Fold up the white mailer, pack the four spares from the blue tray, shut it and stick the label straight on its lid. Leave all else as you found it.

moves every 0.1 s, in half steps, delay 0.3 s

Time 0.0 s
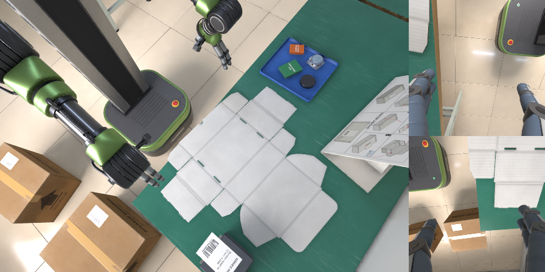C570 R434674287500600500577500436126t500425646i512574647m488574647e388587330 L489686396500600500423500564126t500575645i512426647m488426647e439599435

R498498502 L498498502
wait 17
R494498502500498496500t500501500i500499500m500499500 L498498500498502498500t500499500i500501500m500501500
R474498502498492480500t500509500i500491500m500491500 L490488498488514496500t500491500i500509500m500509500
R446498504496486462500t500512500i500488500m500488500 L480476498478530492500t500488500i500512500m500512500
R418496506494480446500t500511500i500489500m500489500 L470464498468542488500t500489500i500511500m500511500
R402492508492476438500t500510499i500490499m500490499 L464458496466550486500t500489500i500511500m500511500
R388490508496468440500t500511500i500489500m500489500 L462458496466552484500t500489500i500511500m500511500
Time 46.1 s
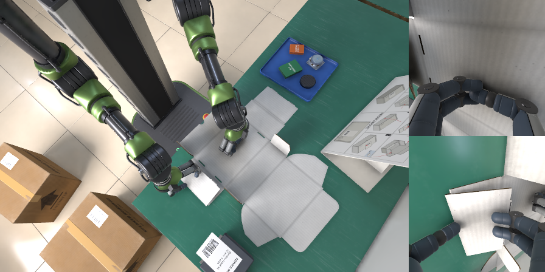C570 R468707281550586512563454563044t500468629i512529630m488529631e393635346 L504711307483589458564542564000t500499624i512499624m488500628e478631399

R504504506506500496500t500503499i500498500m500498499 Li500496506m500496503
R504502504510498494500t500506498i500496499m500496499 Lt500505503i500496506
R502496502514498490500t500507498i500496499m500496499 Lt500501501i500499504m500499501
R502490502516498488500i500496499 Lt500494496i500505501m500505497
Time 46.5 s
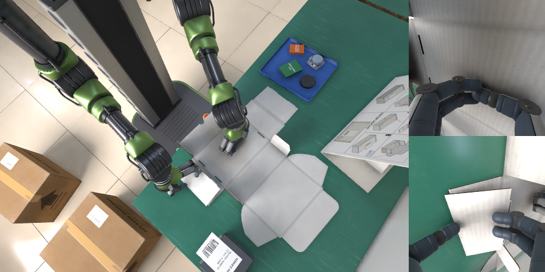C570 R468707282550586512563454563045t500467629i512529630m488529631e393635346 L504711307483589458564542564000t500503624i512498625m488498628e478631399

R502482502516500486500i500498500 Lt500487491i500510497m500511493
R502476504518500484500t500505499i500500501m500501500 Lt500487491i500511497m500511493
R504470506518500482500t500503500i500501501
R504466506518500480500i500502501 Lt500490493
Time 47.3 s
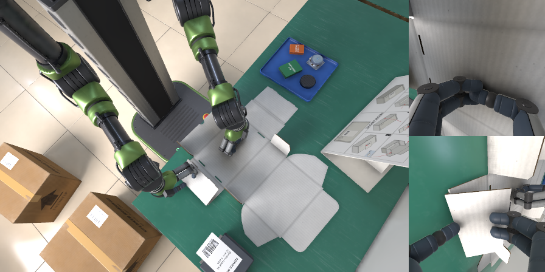C570 R468701281561575526555437554042t500467629i512526630m488526630e394635346 L504711307483589458564542564000t500499623i512499624m488499627e478631399

Rt500503500i500501500 Lt500497498i500504502m500504498
Lt500501501i500501504m500501501
Rm500499500 Lt500504502i500498505m500498502
Rt500504499 Lt500506504i500496506m500496503
R506498506t500505499 Lt500506503
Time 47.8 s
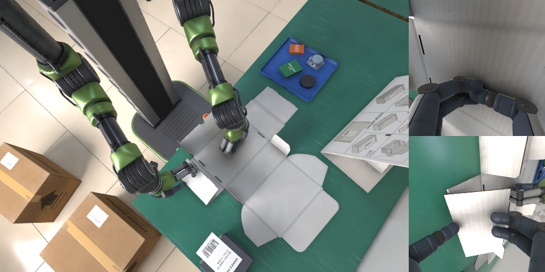C570 R468699282563572528553434553044t500466629i512527630m488528630e395635346 L504711307483589458564542564000t500499624i512499624m488499628e478631399

R508486508504500496500
R512470514508500494500 Lt500498498i500502502m500502499
R520458520510500490500 Lt500491493i500508499m500508495
R526450526512500488500t500504500 Lt500487490i500511497m500511493
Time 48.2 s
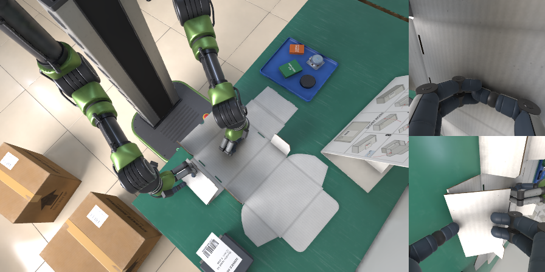C570 R468699282563572528553434553044t500466629i512527630m488527630e395635346 L504711307483589458564542564000t500502625i512497625m488498629e478631399

R530452530514498486500t500503500
R530462530512498486500 Lt500489492m500510494
R514488514506498494500 Lt500489493m500510494
R494518496498500502500t500500501m500501500 Li500510498
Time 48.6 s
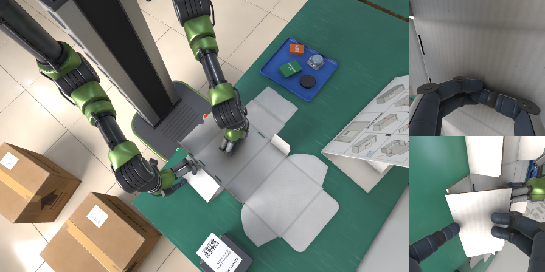C570 R470693283566569530551430550042t500468628i512528630m488527630e394635347 L504711307483589458564542564000t500500623i512499624m488500627e478631399

R480544482488500512500
R476558478482500518500m500499500 Lt500491494i500509499m500509495
R478544480478500522500i500501501m500501500 Lt500496497i500505502m500505498
R482524482478502522500 Lt500499499i500502503m500503499
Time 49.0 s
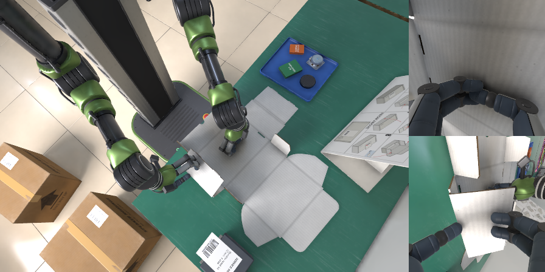C570 R472689286568566533548427548039t500471628i512528630m488527630e394635347 L504711307483589458564542564000t500499623i512499624m488500627e478631399

R482504482476502522500 Lt500502501i500499504m500500501
R480488480478502520500i500502500m500502500 Lt500505503i500497506m500497503
R484454478486502512500i500502500 Lt500506504i500496506m500496503
R492418478496500504500m500501500 L498508508t500506503
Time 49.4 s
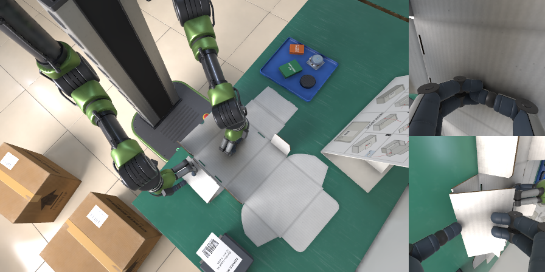C570 R468697282560576525556438555041t500470629i512528630m488528630e394635347 L504711307483589458564542564000t500500624i512499624m488499628e478631399

R518398484506498500500 L496482520496498496500t500510503i500491506m500491503
R544398492510496500500t500504500i500496500m500496500 L494452536494496492500t500519504i500482507m500482504
R570418512508494504500t500511500i500489500m500489500 L492430556492494488500t500522503i500477505m500483501
R586440530504494506500t500505498i500496499m500496499 L492422570492494486500t500517501i500483501m500484500
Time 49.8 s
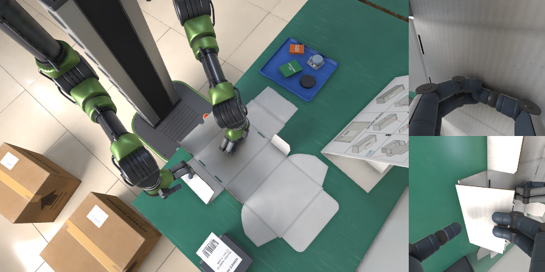C570 R465691278554583517561448560042t500470629i512529630m488529631e393635347 L504711308483589458564542564000t500502625i512497625m488498629e478632399

R596470550502494508500t500502500i500498500m500498500 L490428584494494486500t500509501i500491500
R602492558500496508500t500504500i500496500m500495500 L490436592494494484500t500503501i500498500m500495500
R602514564498498508500t500503502i500496501m500496501 L490442596496494482500t500500501i500500499m500499500
R600530566496498510500t500504501i500496501m500495501 L490448600498494482500t500499500i500501499
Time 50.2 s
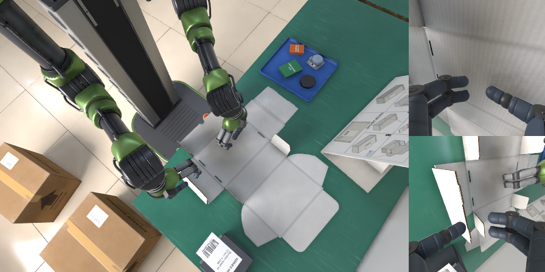C570 R474677278552583522560447559029t500477629i512523630m488523630e399635340 L504702314489589455565541564028t500524628i512477632m488480631e474634411

R594548566494500510500t500504500i500495500m500495500 L488454600498496482500
R588564562492500510500t500505500i500495500m500495500 L488460602498496482500t500499500i500501500
R578578558492500508500t500505500i500495500m500494500 L490472600498496480500t500499500
R568588552492500506500t500505500i500495500m500495500 L492484598498494480500t500499500
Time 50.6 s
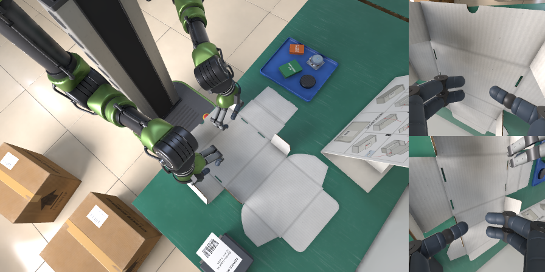C570 R491678288547586522562451561023t500479630i512520631m488520631e406635335 L502692330499588453566536566034t500526629i512475631m488476631e469635428

R552590544t500505500i500495500m500495500 L496504590496494478500t500499500i500501500m500501499
R538588534t500505500i500495500m500494500 L498520580496494478500t500499500
R522570522t500505500i500495500m500494500 L498526560496496482500
R512550514t500505500i500495500m500494500 L498522542498498488500
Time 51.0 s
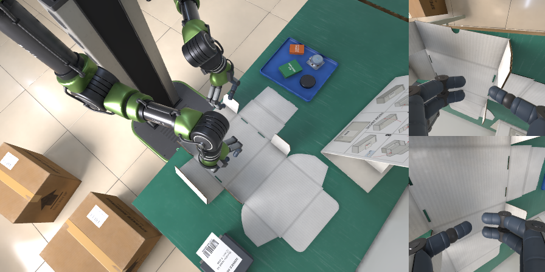C570 R505690298542589518565457563012t500485630i512515631m488513631e414634334 L501687346510587452568529567032t500525629i512476631m488476631e466633445

R504526506t500505500i500495500
Rt500502499i500499499m500498499 L498506510
Rt500507496i500495497m500494497
R498500502t500513490i500490494m500489493
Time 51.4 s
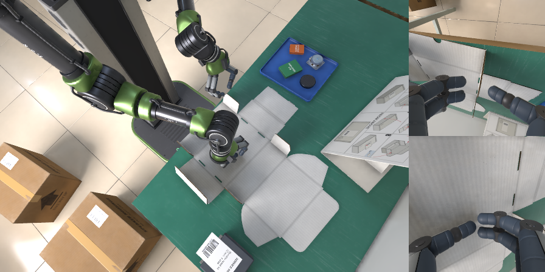C570 R510703303541589517565458564000t500491630i512509631m488507631e418633333 L501690357520585451569523568031t500524629i512477631m488477630e466629457

Rt500518485i500485491m500485490
Rt500513490i500489494m500488493
Rt500506497i500494498m500494497
Rt500500501i500499501m500499500
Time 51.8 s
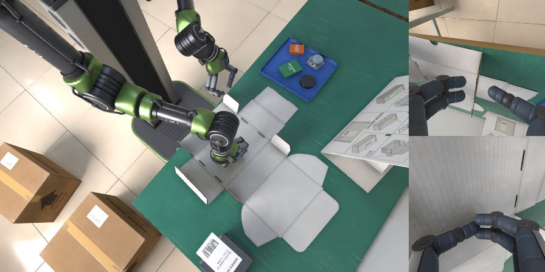C570 R510704303542589517565458564000t500497627i512504629m488503630e418633333 L501691358521585451569523568031t500524629i512477631m488477630e466629459

R498500500t500497502i500502501m500502501
R496500500t500496502i500503501m500503501 L498500500
Ri500502501
Rt500498501
hold
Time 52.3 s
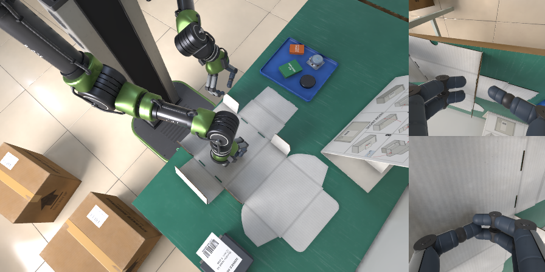C570 R510704303542589517565458564000t500497627i512504630m488503630e418633333 L501691358521585451569523568031t500524629i512477631m488477630e466629459

hold
R500522500i500499500 L504522488
R500542502 L510542476t500496500i500504500m500504500
R500552502 L512552470i500505500m500505500
R498542502 L512544474t500495500i500505500
R498526500t500500501m500499500 L506528484t500495500i500505500m500505500
